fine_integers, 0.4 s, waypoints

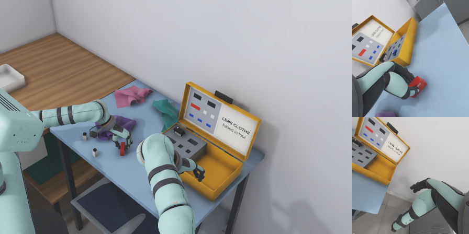R 515 -58 1083, 0 0 -100, 100 0 0, 81, tips 13 -10 103, 18 89 104, 3 90 105. L 479 377 830, 0 0 -100, -89 45 0, 11, tips 13 -27 104, 19 -50 105, 4 -50 106. Base. Camera 159 -637 1910, 36 66 -65, 90 -44 6
51532,-5762,108322,-22207,-22216,47,8060,1259,-1032,10331,1784,8896,10429,338,8961,10529,47896,37722,82963,-16405,26788,-61,1055,1323,-2671,10405,1873,-4997,10527,419,-4977,10555,0,0,0

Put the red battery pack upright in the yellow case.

51524,-5749,108323,-22207,-22215,27,8060,1258,-1031,10331,1784,8896,10429,337,8961,10529,48610,37453,90869,-19228,24865,-35,0,1474,-4620,9649,1742,-3811,10087,422,-4157,10217,0,0,0
